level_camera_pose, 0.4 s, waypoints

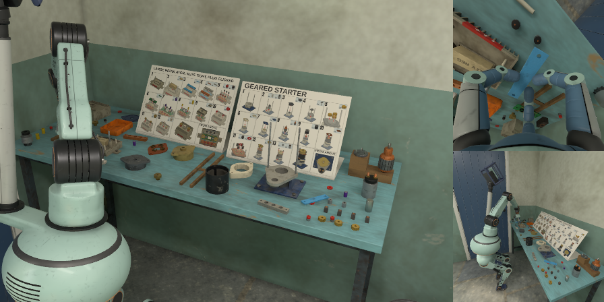R -589 731 1599, 4 100 8, -95 1 30, 22, tips 0 -24 133, 12 9 132, -15 10 131. Base. Camera 783, 1 44 90, 100 -1 0
R353683650504600508405501530022t500500500i500500500m500500500 B500500500

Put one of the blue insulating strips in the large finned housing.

R360680645505599510405508470007t500504498i500495499m500499500
